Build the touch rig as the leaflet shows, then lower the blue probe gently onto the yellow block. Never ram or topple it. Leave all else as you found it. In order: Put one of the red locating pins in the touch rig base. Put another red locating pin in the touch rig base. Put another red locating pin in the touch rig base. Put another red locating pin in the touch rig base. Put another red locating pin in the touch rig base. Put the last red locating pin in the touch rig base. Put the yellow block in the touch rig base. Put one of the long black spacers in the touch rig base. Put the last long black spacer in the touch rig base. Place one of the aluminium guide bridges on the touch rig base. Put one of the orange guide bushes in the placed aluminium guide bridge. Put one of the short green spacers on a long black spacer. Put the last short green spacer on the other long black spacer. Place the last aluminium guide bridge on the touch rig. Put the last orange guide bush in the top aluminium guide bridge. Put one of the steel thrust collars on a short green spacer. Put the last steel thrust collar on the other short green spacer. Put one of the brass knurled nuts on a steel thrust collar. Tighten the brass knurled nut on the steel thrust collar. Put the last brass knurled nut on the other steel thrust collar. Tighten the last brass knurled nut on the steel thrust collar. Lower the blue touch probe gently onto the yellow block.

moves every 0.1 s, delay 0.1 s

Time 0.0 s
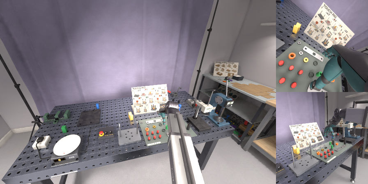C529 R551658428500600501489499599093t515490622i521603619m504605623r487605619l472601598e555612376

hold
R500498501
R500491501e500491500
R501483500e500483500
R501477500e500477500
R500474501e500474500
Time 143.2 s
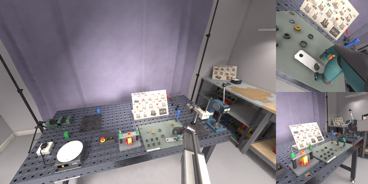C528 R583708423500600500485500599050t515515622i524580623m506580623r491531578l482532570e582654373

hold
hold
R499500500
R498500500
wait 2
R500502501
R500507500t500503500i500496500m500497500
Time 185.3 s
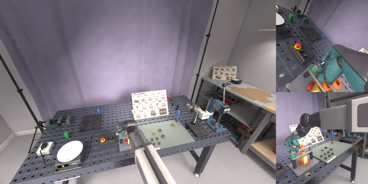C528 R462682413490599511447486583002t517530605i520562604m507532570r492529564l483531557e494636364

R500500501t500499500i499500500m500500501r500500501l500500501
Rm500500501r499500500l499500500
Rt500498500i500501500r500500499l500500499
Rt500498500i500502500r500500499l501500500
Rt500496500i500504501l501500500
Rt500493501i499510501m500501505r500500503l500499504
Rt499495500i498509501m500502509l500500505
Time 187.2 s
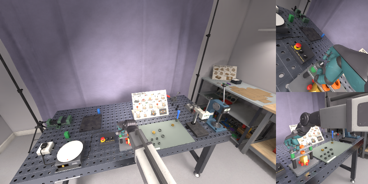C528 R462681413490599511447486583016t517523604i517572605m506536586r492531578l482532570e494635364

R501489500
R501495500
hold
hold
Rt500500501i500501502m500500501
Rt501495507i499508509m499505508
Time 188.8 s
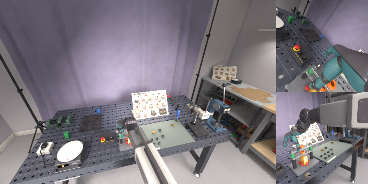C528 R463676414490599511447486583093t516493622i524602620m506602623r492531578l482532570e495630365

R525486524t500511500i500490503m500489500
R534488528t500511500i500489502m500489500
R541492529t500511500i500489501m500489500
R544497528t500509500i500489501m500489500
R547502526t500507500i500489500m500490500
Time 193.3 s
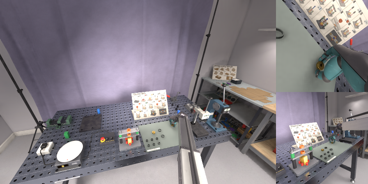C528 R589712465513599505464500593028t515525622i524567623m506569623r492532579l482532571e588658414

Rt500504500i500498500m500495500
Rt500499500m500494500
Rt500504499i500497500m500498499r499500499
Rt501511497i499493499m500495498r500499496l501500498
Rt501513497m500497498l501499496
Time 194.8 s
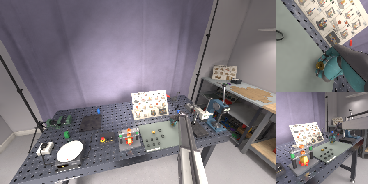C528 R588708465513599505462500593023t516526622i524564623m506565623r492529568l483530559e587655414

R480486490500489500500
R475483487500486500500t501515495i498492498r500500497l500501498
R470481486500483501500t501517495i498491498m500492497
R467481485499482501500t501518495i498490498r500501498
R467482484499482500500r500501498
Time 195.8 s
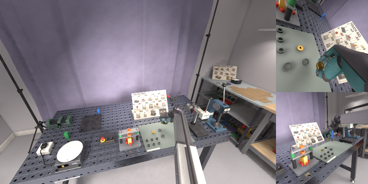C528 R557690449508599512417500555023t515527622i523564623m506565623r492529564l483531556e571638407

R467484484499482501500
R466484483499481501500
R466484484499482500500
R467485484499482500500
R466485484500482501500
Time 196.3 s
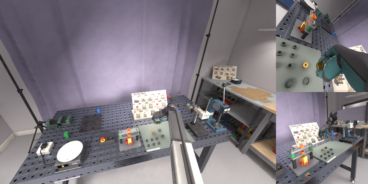C528 R540682441504599514404500527023t515527622i523564623m506565623r492529564l483531556e561632406

R466485484500482501500
R466486484499482501500
R466487484499482500500
R466487484499482500500
R465487484499482501500
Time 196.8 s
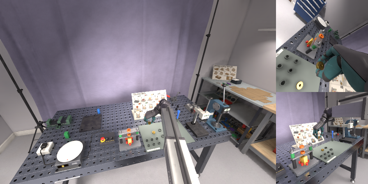C528 R521674432499599515400500493023t515527622i523564623m506565623r492529564l483531556e547625406

R465488484499482501500
R465491484499482500500
R466494485499483500500
R473499488499486501500
R483504492500490501500
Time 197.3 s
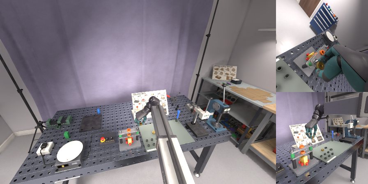C528 R500668422495599513409500458023t515527622i523564623m506565623r492529564l483531556e526621406

R492504497
hold
R500499500499500500500
hold
hold
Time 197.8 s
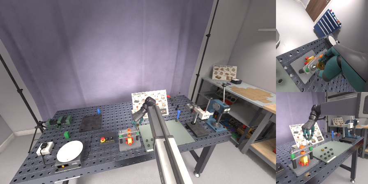C528 R496670421493599512412500452023t515527622i523564623m506565623r492529564l483531556e524621406

R501500501
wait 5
R502500500
hold
hold
hold
R500501501
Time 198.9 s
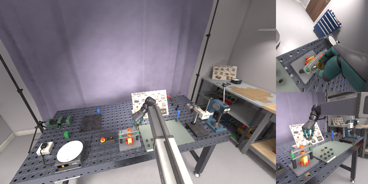C528 R497670421493599512412500452023t515527622i523564623m506565623r492529564l483531556e525622406

R500504502
R501505502499500499500
R501504501
R500505500
R500506500
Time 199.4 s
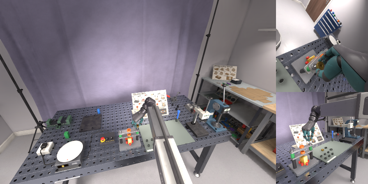C528 R496672421494599511412500452023t515527622i523564623m506565623r492529564l483531556e524624407

R501508501
R501509500
R501509500
R501507501
hold
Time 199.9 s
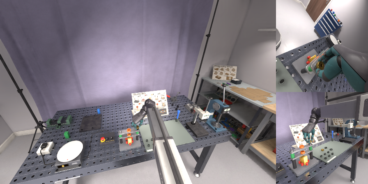C528 R496675421494599511412500452023t515527622i524564623m506565623r492529564l483531556e524626407

hold
R500500502500521500500
R499500502500542500500
R499500502500548500500
R499501503500549500500
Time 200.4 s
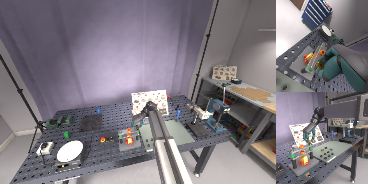C528 R496675421501599512400501500023t516527622i524565623m506565623r492529564l483531556e526626394

R500501503501549500500
R500500503501550500500
R500501503501549499500
R500501503501549499500
R501501504501549499500
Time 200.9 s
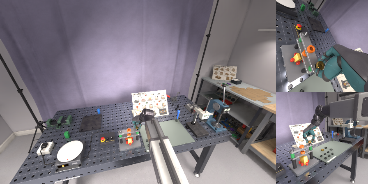C528 R496675421510599506441501581023t516527622i524565623m506565622r492529564l483531556e515626374

R501500504501550499500
R502500503501550499500
R502500503501550499500
R503500503500550499500
R503500503500550499500
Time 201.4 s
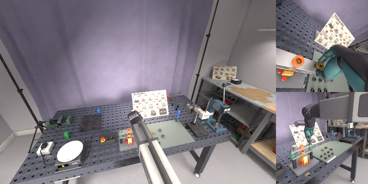C528 R496675422511599497521501598023t515526622i524564623m506564622r492529564l483531556e499626371

R503500503500550498500
R504500502499550498500t501518494m500494498
R504500502499550499500
R503500501499550499500
R503499501499550499500
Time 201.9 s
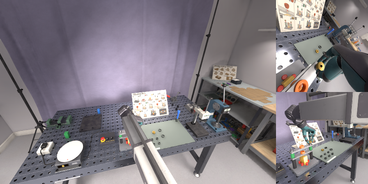C528 R497676422503599490592501540023t513526622i523563623m506564623r492529564l483531556e482626387

R503499501498546499500
R503499500498529499500t505519494i499492498
R502499500
R502499500498502500500
hold
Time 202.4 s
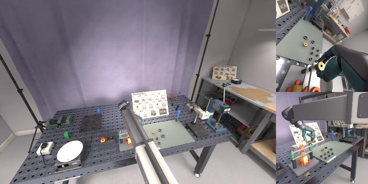C528 R497676421499599489599500488023t513526622i524563623m506565623r492529564l483531556e479626403

R502499501499500500500t504514496i499494499m500494498
R502499500502500500500t501505499i500498500m500498500
R501498500504496500500t500499500i500501500m500501500r500500499
R501499500503477500500r499500500
R501501501501457500500i500502500m500501500r499500500
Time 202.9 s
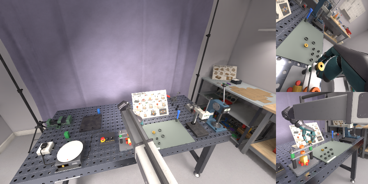C528 R497675422500600493600500502026t513524622i524563623m506566623r492529564l483531556e479626398

R500501500499448500500t500500499i500502500m500501500r501500500
R500500499499445500500t499498500i500504500m500503500r501500500
R501500499500445501500t500497499i500509500m500506499r500500503l500500502
R501500499500446501500t501498500i500507500m500505500r499501506l500500508
R500500499500446501500t502499500l500499508
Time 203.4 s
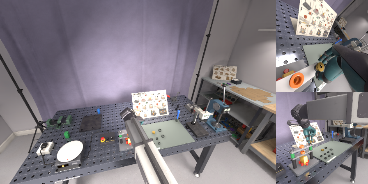C528 R497675422506600495560501580034t513520622i524570623m506570623r493529566l483531557e488626379

R500501499500445501500t502501500l500500506
R501501499500446501500t501502500r499501503l500500505
R501500499500445502500t500503500r499501503l500500505
R501500499500445502500r499501503
R501500500500446502500t500501500r500501503l500501502
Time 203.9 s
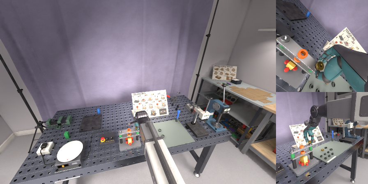C528 R496675422507600503453501588035t515522622i524572623m506572623r491531575l482530567e514626373

R501500500499445502500r500501503l500501502
R501500500499445502500
R501500500499445502500l500501502
R501500500499445502500l500501502
R502499500498445502500
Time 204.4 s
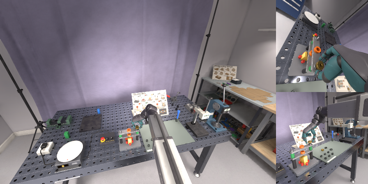C528 R496676421502600508401501515035t515523622i524572623m506572623r491532578l482531569e525626389

R502499500498446501500
R502499501498445501500
R501499501498449501500
R501499501498469501500
R501499500499488500500
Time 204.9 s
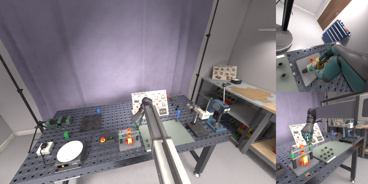C528 R497675421495600506430501428035t515523622i524572623m506572623r491532578l482532570e520626415

R501500499499497500500
R500500500
hold
hold
R501499500t500501500i500496500m500498500
Rt500504500i500493500m500494500
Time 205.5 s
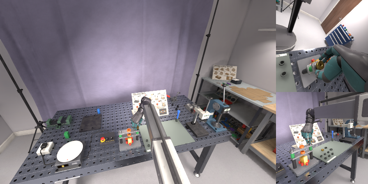C528 R496675421495600505434500425034t515523622i524572623m506572623r491532578l482532570e518626417

Ri500493500
Rt500504500i500492499m500494500
Rt500504500i500497499m500494499
R501500500t500503499i499495499m500498499r500499500
Rt501510497i498493499m500495498r500499497l501500498
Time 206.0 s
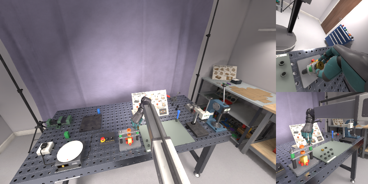C528 R496675421494600504434500425025t515526622i525566623m506566623r491532578l482532570e518626417

R501499500500504500500t502516495i498490498m500493497r500499496l502499496
R500499500500523500500t502512497i499492499m500494498r500499496
R500500500500543500500t502512496i499491498m500493497r500499496l502500496
R500500500500552500500t502513496r500499496l502500496
R500500501501553500500t502515495i498490498m500492497r500499496
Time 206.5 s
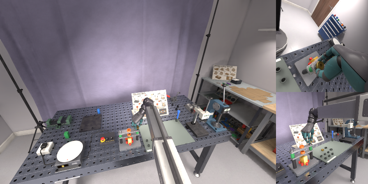C528 R496675421497600506413500451023t515527622i524565623m506565623r492531574l483531566e523626410

R500500501501554499500t503517495i498490498m500492497r500499496l501499496
R500500501501555499500t503518494i498489497r500499496l500499496
R500500502501555500500m500491497r500499496
R501500502501555500500r500499496l500500498
R501500502501554499500i498490498r500500496l500501498
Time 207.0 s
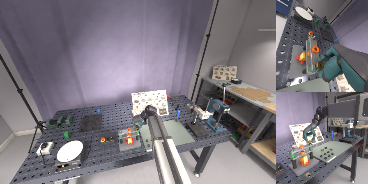C528 R496675421504600504419501558023t515527621i524564623m506565623r492529569l483530559e521626379

R501500502501554499500
R501500502501554498500m499492497r500500496
R502500502501554498500
R502500502501554498500
R502500502501554498500
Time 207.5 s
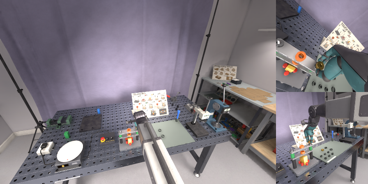C528 R497675421505600498508501600023t515527622i524564623m506564622r492529565l483531557e500626371

R503499502501555498500
R503499501500554498500
R503499501499554498500
R503499501499555498500
R502499500499555498500m500495498
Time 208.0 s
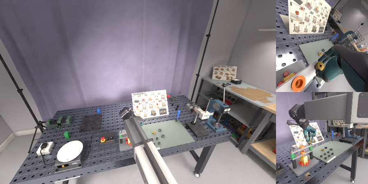C528 R497675421502600494589501545023t515526622i524563623m506563622r492528565l483531557e482626388

R502499500499550499500
R502499501499531499500
hold
hold
hold
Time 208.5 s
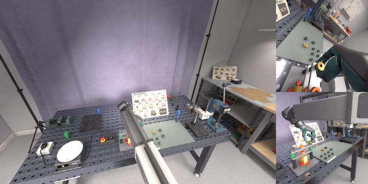C528 R497676421499600494599500488023t513526622i524562623m506564622r492528565l483531557e479626401

R502498500t502510498i499496499m500497499r500500499
R502498500499497500500t500501500i500501500m500501500r500499500
R501499501499478500500t500499500r499500500
R501500501500457501500m500501500r500500499
R501500500500447501500t500500499i500501500m500501500r500500499
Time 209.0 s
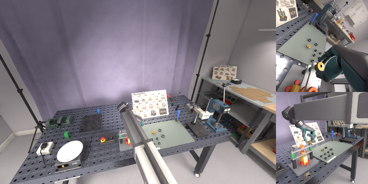C528 R497675421500600493599500511026t514523622i524564623m506565623r492528565l483531557e479626398

R500500500500445500500t499500499m500502500
R500500500501446500500t499497499i500505500m500505500r500500501l500500501
R500500500501445501500t500497500i500508500m500506500r500501505l500500502
R500500500500445501500t501497500l500500509
R500500499500445501500t502500501r500501504l500500506
